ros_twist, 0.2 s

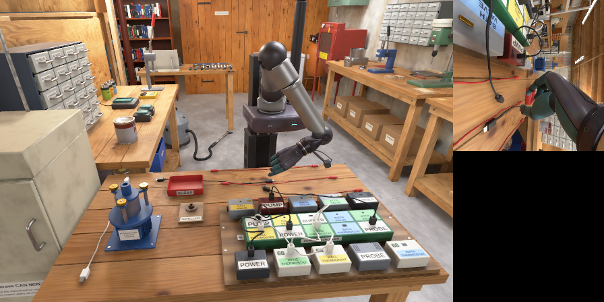R 400 -90 103, -48 -50 -72, 68 -73 5, 14, tips 15 26 125, 15 67 126, 6 43 74, -10 40 66, -21 39 59. Base. Camera 1284 -422 670, -88 14 -45, 16 99 -1

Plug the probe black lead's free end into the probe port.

twist: {linear: {x: -0.026, y: -0.029, z: -0.118}, angular: {x: -0.06, y: 0.26, z: 0.11}}
gripper: {position: 0.014}
thumb: {thumb_x: 0.000, thumb_y: 0.000, thumb_z: 0.000}
index: {index_x: 0.000, index_y: 0.000, index_z: 0.000}
middle: {middle_x: 0.000, middle_y: 0.000, middle_z: 0.000}
ring: {ring_x: 0.000, ring_y: 0.000, ring_z: 0.000}
little: {little_x: 0.000, little_y: 0.000, little_z: 0.000}
cmd_vel: {linear: {x: 0.000, y: 0.000}, angular: {z: 0.00}}
